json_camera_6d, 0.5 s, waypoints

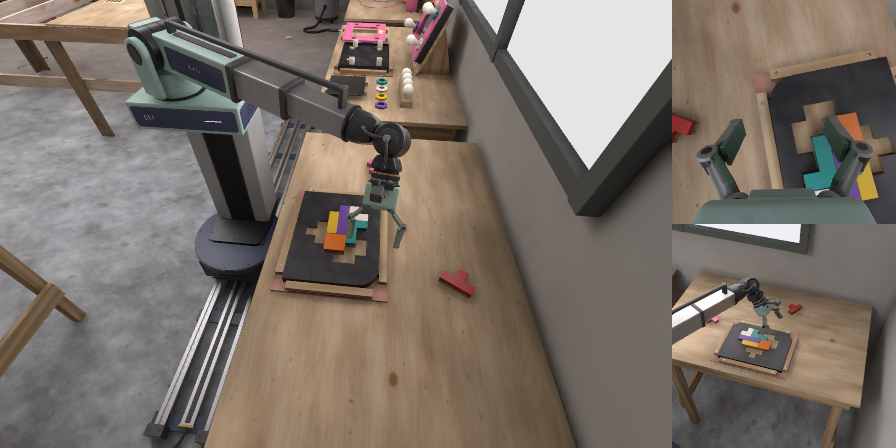R 84 42 725, -16 96 22, -96 -20 18, 95. Camera 642, 0 -67 -74
{"arm": {"position": [0.084, 0.042, 0.725], "rotation": [-0.219, 0.184, -0.958, -0.963, -0.201, 0.182], "gripper": 0.095}}

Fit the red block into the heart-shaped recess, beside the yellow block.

{"arm": {"position": [0.292, 0.088, 0.701], "rotation": [-0.493, 0.081, -0.866, -0.792, -0.454, 0.409], "gripper": 0.095}}
